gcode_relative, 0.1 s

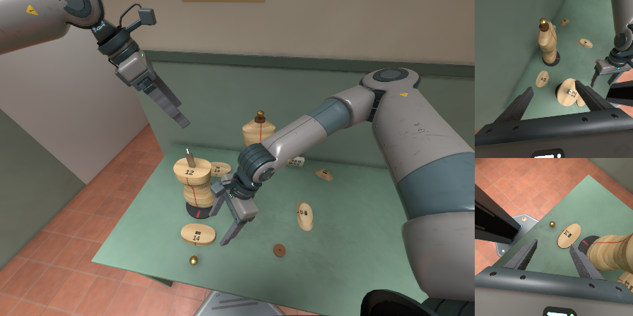R 342 30 168, -15 41 -90, 94 35 0, 86. L 577 121 428, 14 -41 -90, -95 -33 0, 110. Base. Camera 137 -7 669, 70 -6 -71, -9 -100 0

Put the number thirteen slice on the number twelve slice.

M100 (base) 3.0 -5.2 1.6
